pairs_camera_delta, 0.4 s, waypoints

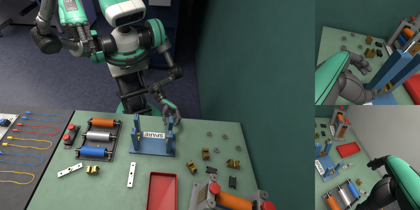R -244 -219 572, -1 62 78, 41 72 -56, 96, tips 15 -12 123, 23 106 124, 6 106 125, -10 40 66, -21 39 60. L 70 98 871, -8 99 -15, -100 -7 5, 37, tips 15 -21 124, 23 -73 125, 7 -73 125, -10 -41 65, -21 -39 60. Base. Camera 849, 1 -62 -78

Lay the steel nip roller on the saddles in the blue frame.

R: position x=+0 y=+0 z=+0 thumb thumb_x=+0 thumb_y=+0 thumb_z=+0 index index_x=+0 index_y=+0 index_z=+0 middle middle_x=+0 middle_y=+0 middle_z=+0 ring ring_x=+0 ring_y=+0 ring_z=+0 little little_x=+1 little_y=+0 little_z=+0 | L: position x=+22 y=-21 z=+26 grip=-1 thumb thumb_x=+0 thumb_y=+0 thumb_z=+0 index index_x=+0 index_y=+0 index_z=+0 middle middle_x=+0 middle_y=+0 middle_z=+0 ring ring_x=+0 ring_y=+1 ring_z=+1 little little_x=+0 little_y=+0 little_z=+0 | base forward=+0 left=+0 turn_left=+0.0
